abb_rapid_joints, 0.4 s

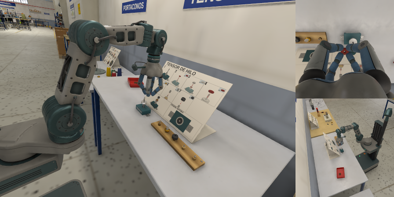R joints 36 -39 14 79 2 86 -37, 582 -88 134, 0 0 -100, 80 60 0, 18, tips 0 -18 156, 18 0 156, 0 19 156, -19 0 156. Torso joints 520. Base. Camera 141 -557 415, 61 66 -44, 77 -63 12
MoveAbsJ [36.5,-38.6,14.4,79.1,2.1,86.4,-37.2], vmax, fine, tool0;
g_MoveTo 18.2;
Set_thumb [0.0,-18.3,155.9];
Set_index [18.5,0.0,155.9];
Set_middle [0.0,18.9,155.8];
Set_ring [-18.7,0.0,155.7];
Set_torso [520.3];
Set_base [0.0,0.0,0.0];

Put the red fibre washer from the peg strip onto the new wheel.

MoveAbsJ [34.2,-40.4,14.8,83.3,0.5,81.9,-31.6], vmax, fine, tool0;
g_MoveTo 3.2;
Set_thumb [0.0,-5.3,148.9];
Set_index [-1.5,0.0,144.9];
Set_middle [0.0,-1.3,144.6];
Set_ring [0.3,0.0,144.7];
